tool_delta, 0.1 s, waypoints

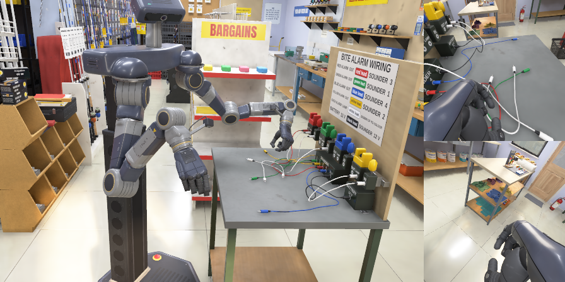R -2 478 900, 24 97 9, 35 0 -94, 8, tips 17 30 106, 18 63 108, 7 44 74, -10 40 66, -21 39 60. L 330 587 1575, -49 87 -10, -33 -8 94, 9, tips 17 -30 106, 18 -64 108, 6 -44 74, -10 -41 66, -21 -39 59. Base. Camera 661, 2 33 94, 100 -5 0

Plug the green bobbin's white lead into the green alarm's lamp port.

R499500500500500501501t500500500i500501500m500500500r500500500l501500499 L504503508493498517501t500500500i499500500m500500500r500500500l501500500 B500500500
